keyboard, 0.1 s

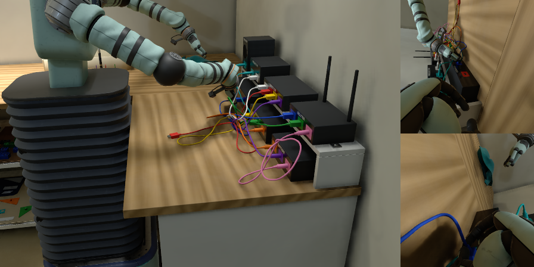R 124 508 1354, 39 91 16, -15 -11 98, 0, tips 16 32 89, 17 43 90, 6 38 53. L 14 411 1683, 60 79 14, -23 0 97, 8, tips 14 -25 90, 15 -54 92, 6 -37 62. Base. Camera 531, -1 43 90, 100 2 0

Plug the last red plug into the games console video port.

R> a3 w1 L> d1 x1
